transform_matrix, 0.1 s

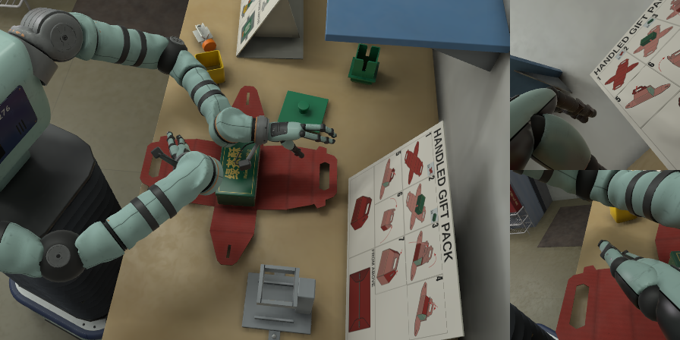R 345 164 115, -71 -29 -65, -12 95 -29, 23, tips 49 86 62, 22 120 81, 3 124 91. L 643 354 125, 71 29 -64, -60 -24 -77, 81, tips 13 11 103, 18 -86 105, 3 -90 105. Base. Camera 820 -264 1090, -24 45 -86, 89 45 -2
right matrix: -0.698 -0.115 -0.707 0.345 0.133 0.949 -0.286 0.164 0.704 -0.293 -0.647 0.115; gripper: 0.023; thumb: 0.049 0.086 0.062; index: 0.022 0.120 0.081; middle: 0.003 0.124 0.091
left matrix: 0.377 -0.597 0.708 0.643 -0.926 -0.240 0.290 0.354 -0.003 -0.766 -0.643 0.125; gripper: 0.081; thumb: 0.013 0.011 0.103; index: 0.018 -0.086 0.105; middle: 0.003 -0.090 0.105
base: 0.000 0.000 0.000

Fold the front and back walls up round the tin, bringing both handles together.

right matrix: -0.726 -0.103 -0.680 0.344 0.123 0.953 -0.276 0.155 0.677 -0.284 -0.679 0.112; gripper: 0.025; thumb: 0.047 0.088 0.063; index: 0.023 0.120 0.082; middle: 0.004 0.129 0.086
left matrix: 0.377 -0.636 0.674 0.645 -0.926 -0.254 0.278 0.354 -0.006 -0.729 -0.685 0.122; gripper: 0.072; thumb: 0.013 0.002 0.104; index: 0.018 -0.078 0.105; middle: 0.003 -0.080 0.105
